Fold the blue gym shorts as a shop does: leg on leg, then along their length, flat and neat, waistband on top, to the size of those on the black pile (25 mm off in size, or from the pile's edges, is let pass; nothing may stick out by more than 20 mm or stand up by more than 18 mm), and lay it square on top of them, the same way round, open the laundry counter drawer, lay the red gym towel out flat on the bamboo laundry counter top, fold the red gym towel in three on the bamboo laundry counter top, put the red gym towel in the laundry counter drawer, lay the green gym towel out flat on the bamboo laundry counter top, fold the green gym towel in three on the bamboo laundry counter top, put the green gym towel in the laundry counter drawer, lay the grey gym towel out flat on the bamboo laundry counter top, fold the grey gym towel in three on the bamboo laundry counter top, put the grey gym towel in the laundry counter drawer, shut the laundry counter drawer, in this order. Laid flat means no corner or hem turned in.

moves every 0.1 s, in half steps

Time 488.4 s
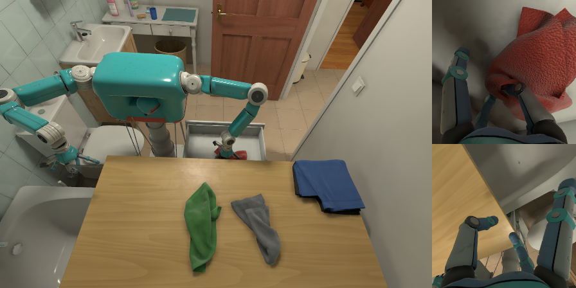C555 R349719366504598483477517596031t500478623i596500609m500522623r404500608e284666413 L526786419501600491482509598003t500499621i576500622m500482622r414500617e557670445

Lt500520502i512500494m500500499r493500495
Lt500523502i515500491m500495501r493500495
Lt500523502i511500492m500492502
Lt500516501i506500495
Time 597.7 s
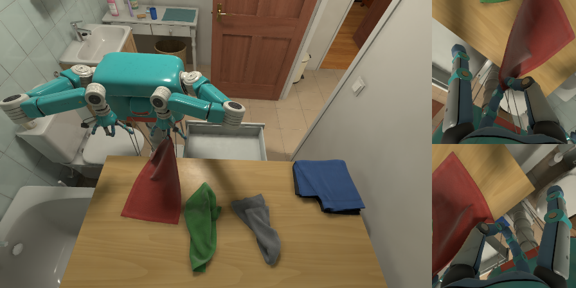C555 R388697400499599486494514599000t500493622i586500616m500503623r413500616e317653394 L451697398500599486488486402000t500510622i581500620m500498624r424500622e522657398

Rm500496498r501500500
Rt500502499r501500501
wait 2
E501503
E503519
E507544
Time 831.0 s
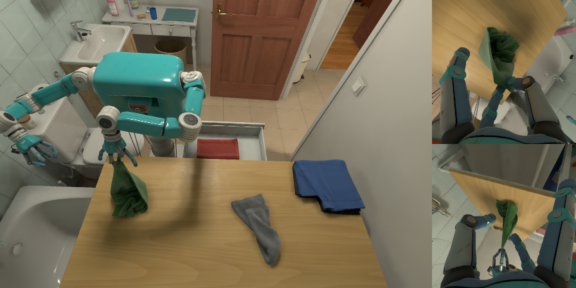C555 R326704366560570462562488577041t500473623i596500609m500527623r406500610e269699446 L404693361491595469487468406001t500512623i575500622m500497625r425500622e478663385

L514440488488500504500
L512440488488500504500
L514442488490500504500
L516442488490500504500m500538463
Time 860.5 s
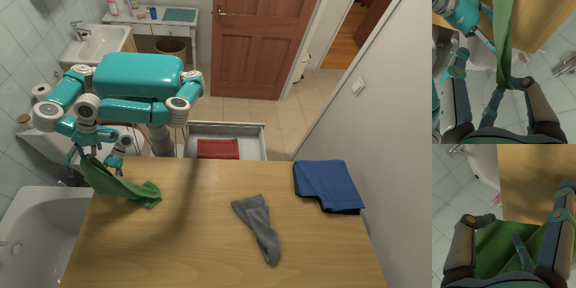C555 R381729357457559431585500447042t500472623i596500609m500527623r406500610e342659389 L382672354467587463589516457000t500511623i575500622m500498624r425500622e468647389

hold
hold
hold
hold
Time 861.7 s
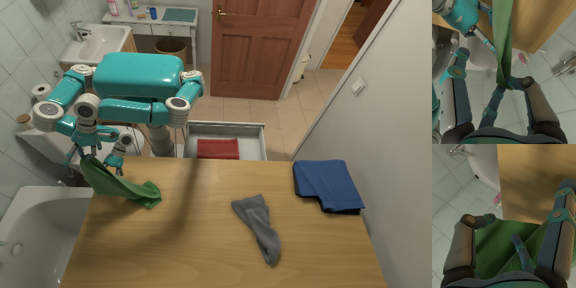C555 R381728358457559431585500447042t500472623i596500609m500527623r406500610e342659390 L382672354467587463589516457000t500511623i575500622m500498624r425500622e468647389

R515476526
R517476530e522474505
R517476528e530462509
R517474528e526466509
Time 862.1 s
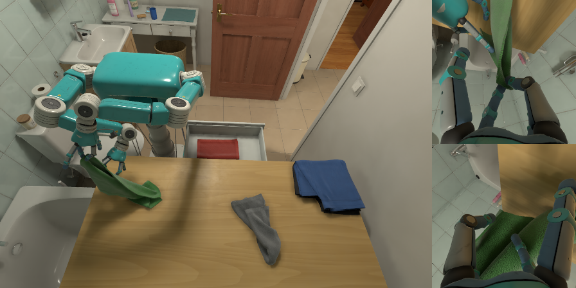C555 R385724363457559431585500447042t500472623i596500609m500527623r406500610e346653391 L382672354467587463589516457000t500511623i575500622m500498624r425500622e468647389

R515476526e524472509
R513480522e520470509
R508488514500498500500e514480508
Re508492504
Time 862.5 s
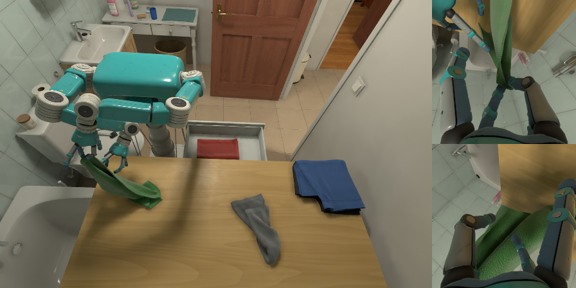C555 R387721367458559431585500448042t500472623i596500609m500527623r406500610e350648393 L382672354467587463589516457000t500511623i575500622m500498624r425500622e468647389

hold
hold
hold
hold
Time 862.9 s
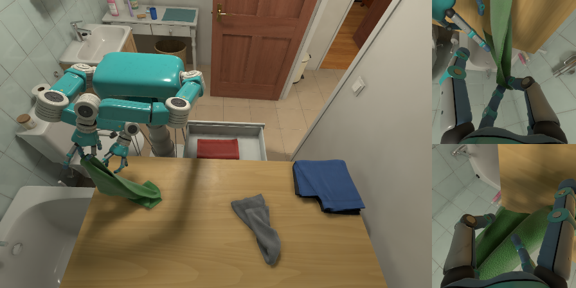C555 R387721367458559431585500448042t500472623i596500609m500527623r406500610e351647393 L382672354467587463589516457000t500511623i575500622m500498624r425500622e468647389

hold
hold
hold
hold
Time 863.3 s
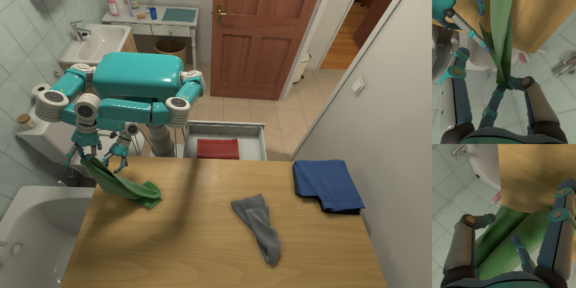C555 R387721367458559431585500448042t500472623i596500609m500527623r406500610e351647393 L382672354467587463589516457000t500511623i575500622m500498624r425500622e468647389

hold
hold
hold
hold
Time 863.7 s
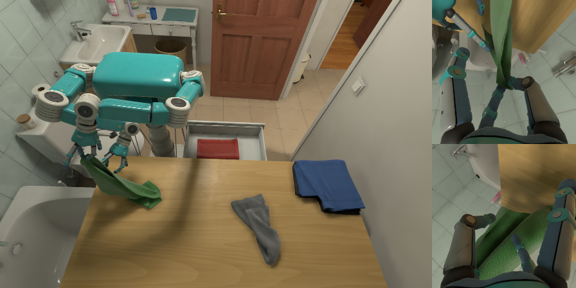C555 R387721367458559431585500448042t500472623i596500609m500527623r406500610e351647393 L382672354467587463589516457000t500511623i575500622m500498624r425500622e468647389

hold
hold
hold
hold
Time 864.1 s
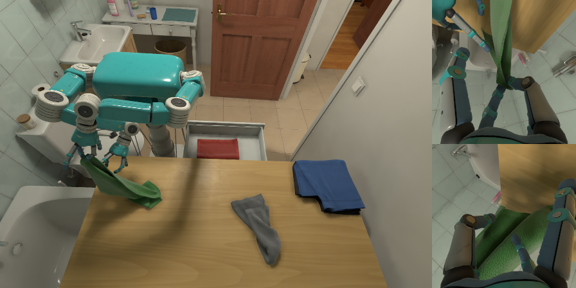C555 R387721367458559431585500448042t500472623i596500609m500527623r406500610e351647393 L382672354467587463589516457000t500511623i575500622m500498624r425500622e468647389

hold
hold
hold
hold
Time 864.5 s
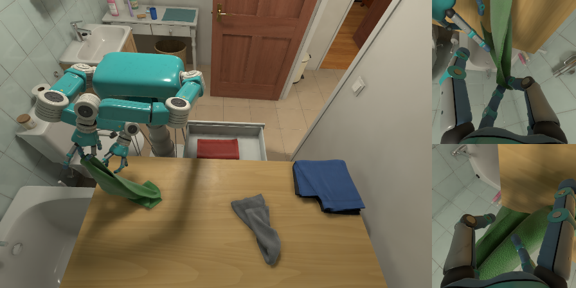C555 R387721367458559431585500448042t500472623i596500609m500527623r406500610e351647393 L382672354467587463589516457000t500511623i575500622m500498624r425500622e468647389

hold
R504498514494502496500
R509498526488506492500e524494505
R509498524486506488500e532484511
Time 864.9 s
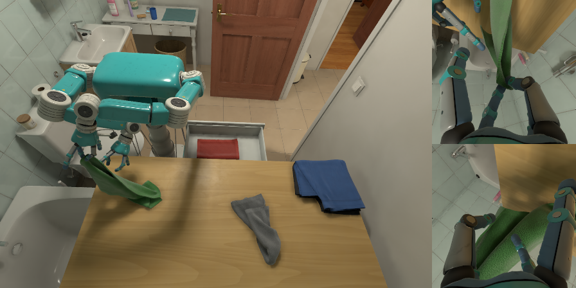C555 R388721370458556429584494446042t500472623i596500609m500527623r406500610e353647393 L382673354467587463589516457000t500511623i575500622m500498624r425500622e468647389

R507496518484508486500e522486507
R502498510485510482500e516492506
R498500504485512480500e514486508
R494500500483512478500
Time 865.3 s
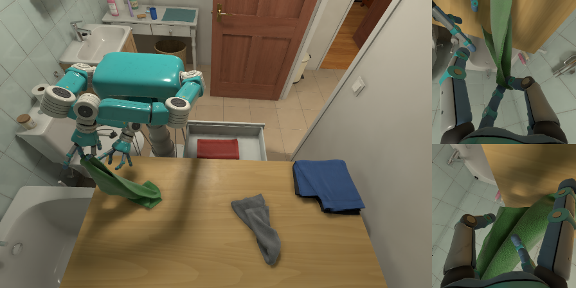C555 R388721371460553425578476441042t500472623i596500609m500527623r406500610e357644395 L382672354467587463589516457000t500511623i575500622m500498624r425500622e468647389

R494498498483512478500
R490500496485510478500
R486502496487510480500
R486500494487510482500
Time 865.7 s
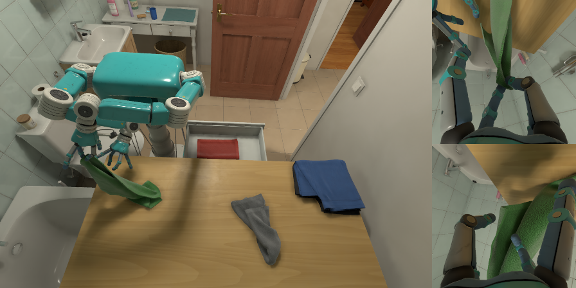C555 R386722370462551423567458439042t500472623i596500609m500527623r406500610e355645394 L382672354467587463589516457000t500511623i575500622m500498624r425500622e468647389

R488498492490508486500
R492500496494504492500
hold
hold
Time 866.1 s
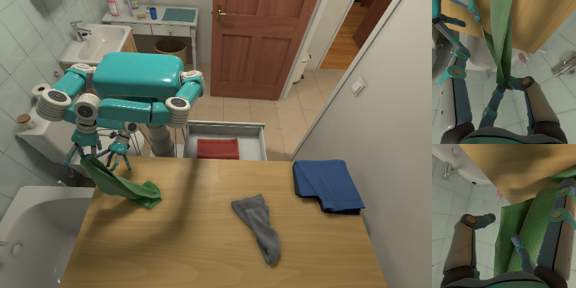C555 R385722369463550422563452439042t500472623i596500609m500527623r406500610e353647393 L382672354467587463589516457000t500511623i575500622m500498624r425500622e468647389

hold
hold
R500496502
hold
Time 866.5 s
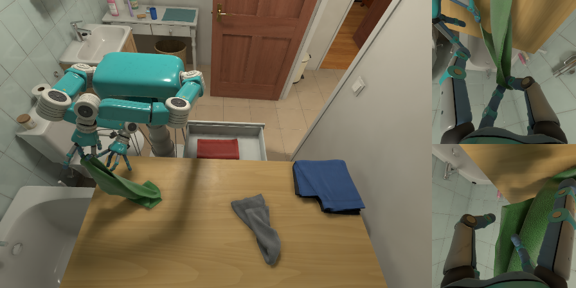C555 R385722369463550422564453439042t500472623i596500609m500527623r406500610e353646393 L382672354467587463589516457000t500511623i575500622m500498624r425500622e468647389

hold
hold
R498502496
R496506490e500500500
R494508486
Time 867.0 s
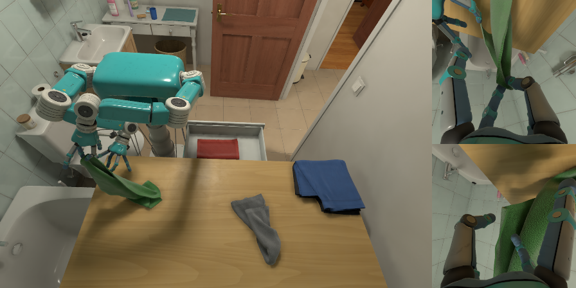C555 R384723368463550422564453439042t500472623i596500609m500527623r406500610e353647393 L382672354467587463589516457000t500511623i575500622m500498624r425500622e468647389

R494508484
R491510482
R491510480
R491510480
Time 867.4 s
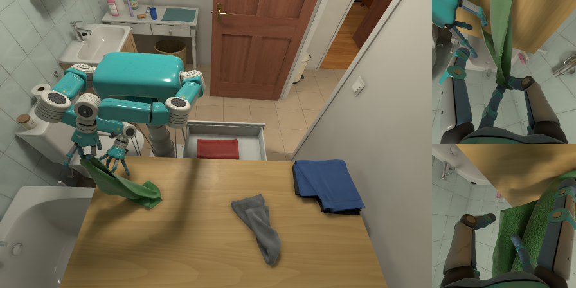C555 R382725363463550422564453439042t500472623i596500609m500527623r406500610e351648393 L382672354467587463589516457000t500511623i575500622m500498624r425500622e468647389

R491510482
R493510482
R493510482
R494508486
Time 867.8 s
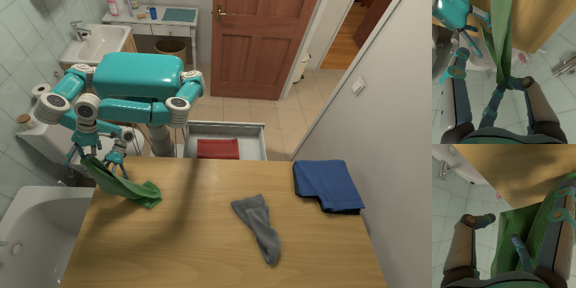C555 R381728359463550422564453439042t500472623i596500609m500527623r406500610e349650392 L382672354467587463589516457000t500511623i575500622m500498624r425500622e468647389

R496506488
R498502494500500502500
hold
R500498502500500500500
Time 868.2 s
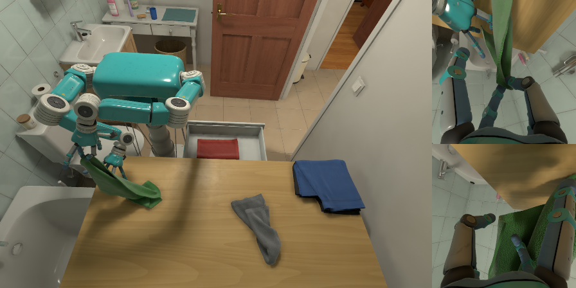C555 R380729357462550422564453439042t500472623i596500609m500527623r406500610e349651392 L382672354467587463589516457000t500511623i575500622m500498624r425500622e468647389

hold
hold
R500496502
hold
hold
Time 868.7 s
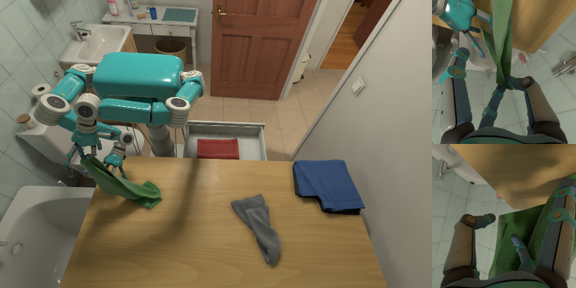C555 R380729357462550422564453439042t500472623i596500609m500527623r406500610e349651392 L382672354467587463589516457000t500511623i575500622m500498624r425500622e468647389

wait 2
R498496502t500505500m500495500r498500498
R496496502
R494496502t500505500m500495500
R494496502t500505500m500495500
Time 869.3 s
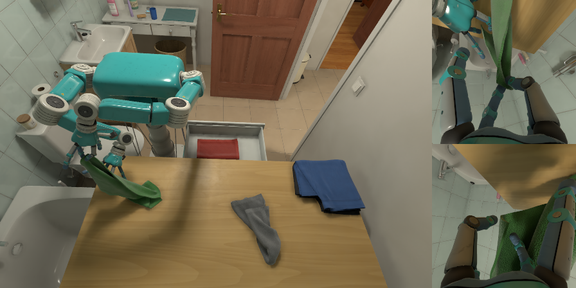C555 R379729357462550422564453439033t500477623i596500609m500523623r406500611e348651392 L382672354467587463589516457000t500511623i575500622m500498624r425500622e468647389

Rt500505500m500495500
Rt500505500m500495500
Rt500505500m500495500
Rt500505500m500494500
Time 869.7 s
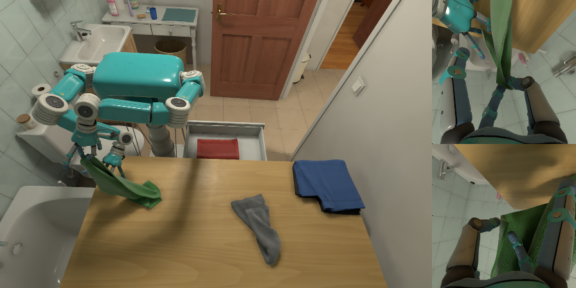C555 R379729357462550422564453439021t500483623i596500609m500518623r406500611e348651392 L382672354467587463589516457000t500511623i575500622m500498624r425500622e468647389

Rt500505500m500494500
Rt500505500m500494500
Rt500505500m500494500
Rt500505500m500494500
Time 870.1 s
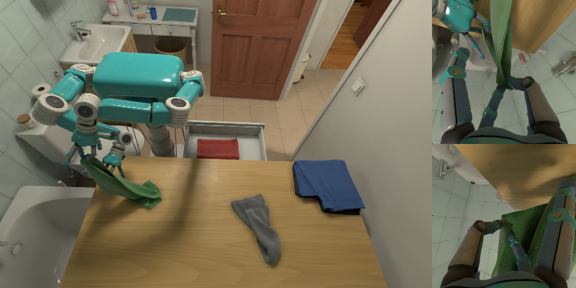C555 R379729357462550422564453439009t500489623i596500609m500511624r406500611e348651392 L382672354467587463589516457000t500511623i575500622m500498624r425500622e468647389

Rt500505500m500494500
R500496502t500505500m500494500
Rt500505500m500493501
Rt500506499m500492501
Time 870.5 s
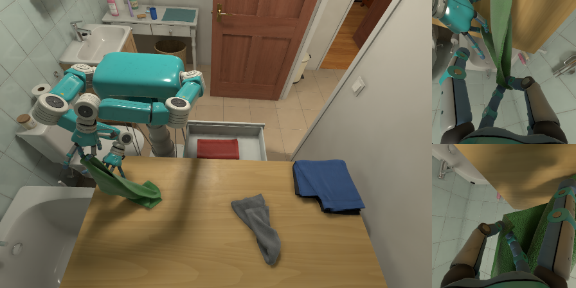C555 R379729357462550422564453439002t500492625i596500609m500508626r406500611e348651392 L382672354467587463589516457000t500511623i575500622m500498624r425500622e468647389

Rt500508498m500490499
Rt500508498m500491498
Rt500514491i499500501m500476487r499500499
Rt500525482i496500503m500460472r501500501
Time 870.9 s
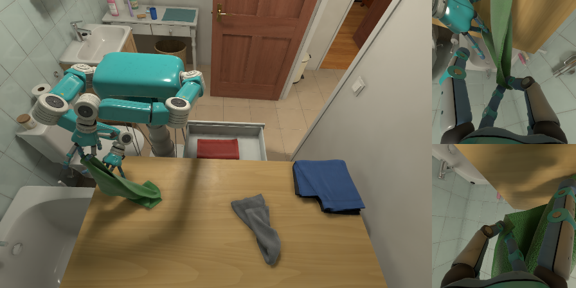C555 R379729357462550422564453439000t500493626i596500609m500506628r406500611e348651392 L382672354467587463589516457000t500511623i575500622m500498624r425500622e468647389

Rt500532474i495500504m500451457r504500503
Ri495500504r505500504
Ri495500504r506500504
Ri495500504r505500504
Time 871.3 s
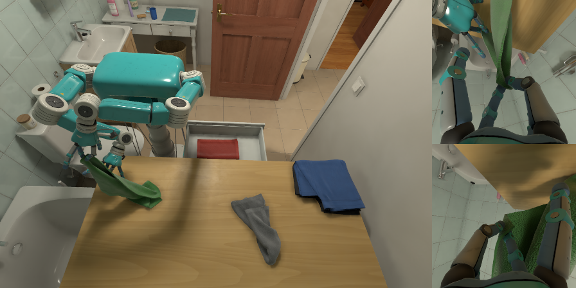C555 R379729357462550422564453439000t500493625i590500614m500505627r412500615e348651392 L382672354467587463589516457000t500511623i575500622m500498624r425500622e468647389

Ri494500504r505500504
Ri494500504r505500503
R500496500500498502500i494500504r502500501 L502494502498500498500
R500490498500494506500i494500503r501500501 L506490498496504496500
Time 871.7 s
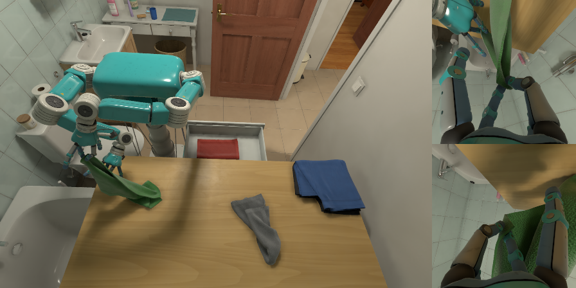C555 R379729357463550422565454440000t500493625i583500618m500505627r417500618e348651392 L383672354467587462589514456000t500511623i575500622m500498624r425500622e468647389

R500486494500492510500r503500501 L510486494496506496500
R502484492500490512500r503500502 L514484492494506496500
R502482492500488514500i496500502r502500501 L516482492494508494500
R500480492500488514500i496500502r502500501 L516482492494510492500
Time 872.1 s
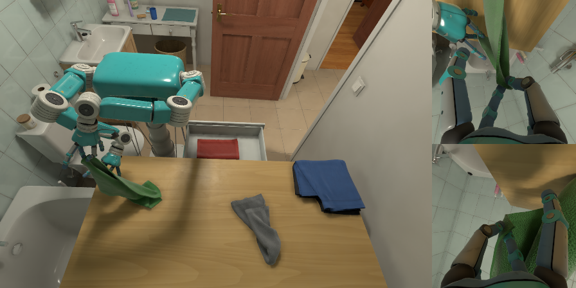C555 R379725355464546419574461445000t500493625i578500621m500505627r419500620e349648392 L386669351469587461586509451000t500511623i575500622m500498624r425500622e469645389

R500480490500488514500r501500500e508478508 L516480492492508492500
R500480490500486516500r501500501 L518480491492508494500
R502480490500486516500r502500501 L520480489492510494500
R500478488501486518500r502500501 L520482489492510492500
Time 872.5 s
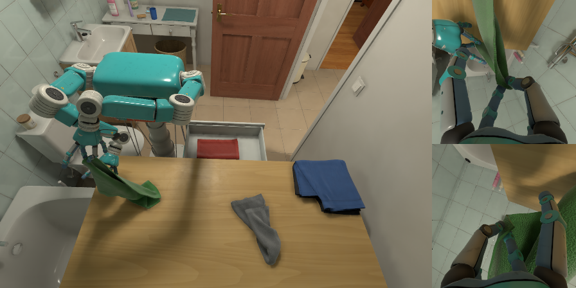C555 R379721352467543416583471453000t500493625i576500622m500505627r421500621e350643394 L390666348470586458583502444000t500511623i575500622m500498624r425500622e472643390

R498476488501484518500r499500499 L520480489492510492500
R498476490501484518500r499500499 L520480489492510492500
R498476490501486518500r501500500 L522480487492512492500
R498474486501484518500 L524480487490512490500
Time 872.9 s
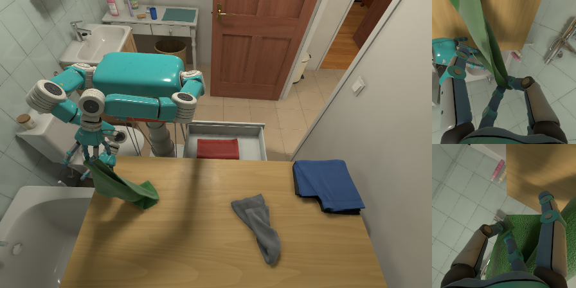C555 R379717349472539412592483463000t500493625i576500622m500505627r421500621e350639396 L394662345472585455578493438000t500511623i575500622m500498624r425500622e474641390

R498472486501484520500r503500501 L524478487490510490500
R498472488501484520500r503500501 L524478487490510492500
R498470486501482520500 L526480487490512492500
R496470486503482520500 L526480487492512490500
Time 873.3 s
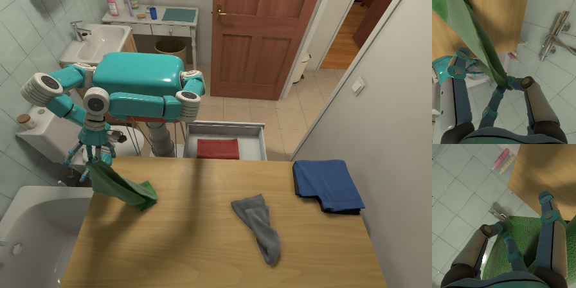C555 R378711345478536409597498476000t500493625i576500622m500505627r425500622e348633399 L400658342473583451572483432000t500511623i575500622m500498624r425500622e478640391

R496470486503482520500e497470518 L526480487492512490500
R494468486501482522500 L526480485490512490500
R496466486501482522500 L530482485488512490500
R496464484501482522500e472480511 L530482485490512490500
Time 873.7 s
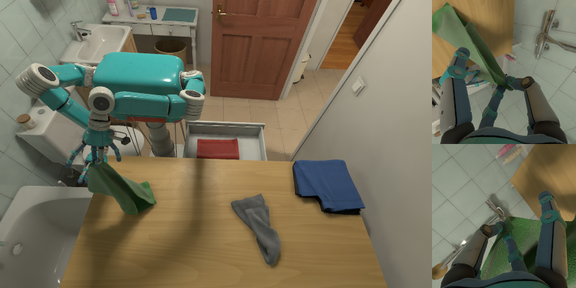C555 R378704342485534407598514489000t500493625i576500622m500505627r425500622e347626403 L406655338474581447564473428000t500511623i575500622m500498624r425500622e481639391

R494464484501482522500e458488505 L528482487490514490500
R494464484501482522500e456490507 L526484487490514490500
R496462484501480522500e456490509 L530484485490512490500
R496460484501480522500e454490511 L530486485490512490500
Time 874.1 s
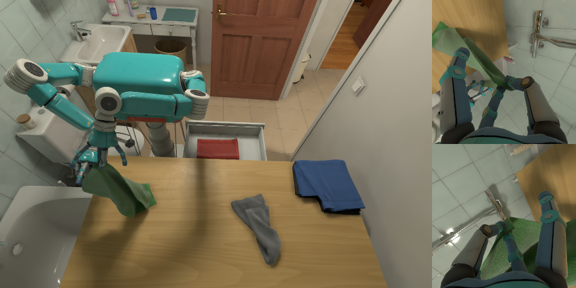C555 R377697337493533406595531504000t500493625i576500622m500505627r425500622e338624404 L412652334475579444554463424000t500511623i575500622m500498624r425500622e486638392

R496460484501480522500e454490511 L530486485490512490500
R496460484501482522500e456492513 L528486485490514490500
R496458484501482522500e462490515 L528486485488514490500
R498456484501480522500e471486519 L528488487488512490500
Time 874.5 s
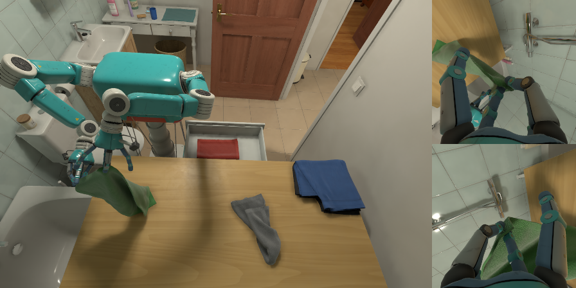C555 R376688334501533406587546517000t500493625i576500622m500504627r425500622e328621407 L418649330474576440543453423000t500511623i575500622m500498624r425500622e490638392

R497456482501480522500e471486519 L528488487490512490500
R497458482501482522500e473490519 L526488485490514490500
R499456482501480522500e479486521 L526488485490514490500
R500456484501480524500e479488519 L526490485490512490500
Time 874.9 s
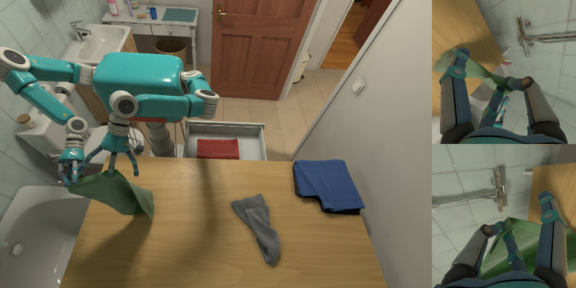C555 R376679329509535407574560530000t500493625i576500622m500504627r425500622e323618412 L424647326474573437531445423000t500510623i575500622m500498624r425500622e495638393

R500456486501482524500e480490517 L524488487490512490500
R500456484501482522500e489486518 L522490487490512490500
R499456482501482522500e492486516 L522490485490512490500
R504458484501482522500e492490512 L522490485490512490500
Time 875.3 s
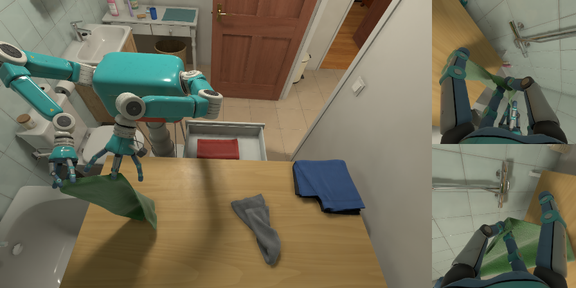C555 R376670325516538409558571540000t500493625i576500622m500504627r425500622e320615416 L428646323473570434520437425000t500510623i575500622m500498624r425500622e498639394

R504458484501482522500e494492512 L520490487490512490500
R504458484501482522500e498492512 L518490487490512490500
R504458486501482520500e502490510 L518490487490512492500
R506460486501482520500e508488510 L518488487490512492500
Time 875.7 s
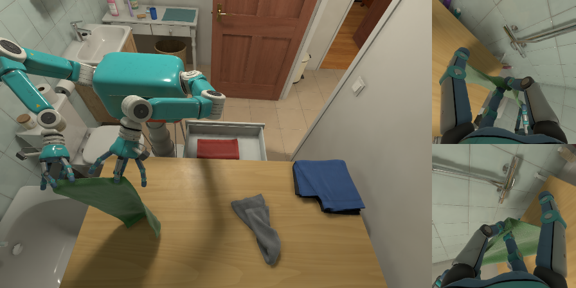C555 R377662321522541412541578547000t500494625i576500622m500504627r425500622e320613418 L432644319471567431508430429000t500510623i575500622m500498625r425500622e501640394

R506462486501482522500e514488508 L518488487490512490500
R506462486501482522500e516488506 L516490488490510490500
R506462486501484520500e514490504 L514490488490510492500
R508464486501484518500e508500496 L514490490492512492500
